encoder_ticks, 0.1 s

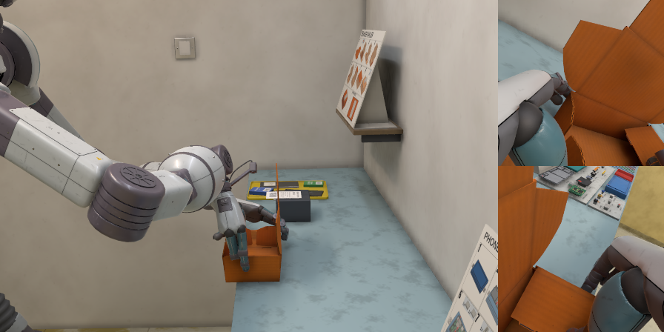R joints 78 30 -80 100 41 -115 165, 673 -124 819, 23 7 -97, -10 -99 -9, 31, tips 21 22 153, 22 93 154, 9 54 93. L joints 43 36 -40 88 96 -28 14, 718 52 803, -7 -91 -42, -100 7 0, 119, tips 21 37 139, 30 -151 138, 6 -152 139. Torso joints 496. Base. Camera 504 -1457 1388, 14 96 -24, 99 -15 -3
2937,2387,1136,3185,2513,736,3920,31,21,22,153,22,93,154,9,54,93,2532,2452,1597,3054,3145,1731,2206,119,21,37,139,30,-151,138,6,-152,139,496,0,0,2048

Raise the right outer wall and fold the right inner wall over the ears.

2949,2386,1120,3180,2523,737,3918,30,21,22,154,22,91,154,9,54,93,2533,2452,1597,3054,3146,1731,2206,119,21,37,139,30,-151,138,6,-152,139,496,0,0,2048
